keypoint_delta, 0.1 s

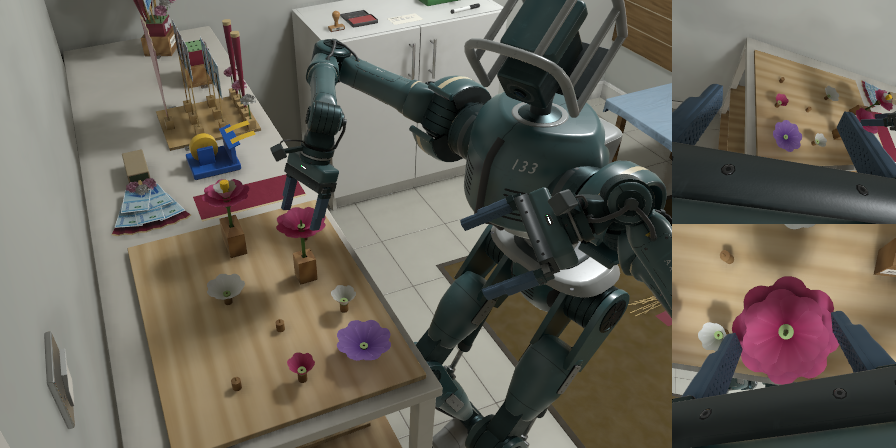R -106 833 1113, -28 93 -24, -65 1 76, 86. L 182 635 734, -89 45 0, -13 -27 95, 110. Base. Camera 1021, -2 61 79, 100 4 0

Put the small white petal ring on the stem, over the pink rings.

R500485499 L500500500
